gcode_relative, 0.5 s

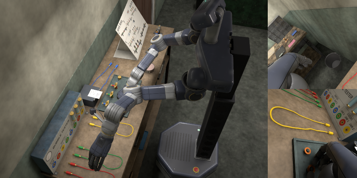R 474 98 16, 0 -1 -100, 65 76 0, 6, tips 18 31 106, 18 61 108, 7 44 71, -10 40 62, -21 39 57. L 451 611 341, 0 -1 -100, -41 -91 1, 96, tips 15 12 123, 21 -106 124, 4 -106 125, -13 -107 122, -28 -104 102. Base. Camera 166 1071 1428, 16 -61 -78, -98 -21 -3

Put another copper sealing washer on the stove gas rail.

T1 G91 G1 X-9.1 Y-77.6 Z45.1 A0.0 B-0.1 C-1.9 S0.0
T1 M100 (middle) 0.0 0.1 -4.3
T1 M100 (ring) 0.0 0.0 -2.7
T1 M100 (little) 0.4 1.0 -3.8
T2 G91 G1 X-0.1 Y-0.4 Z0.2
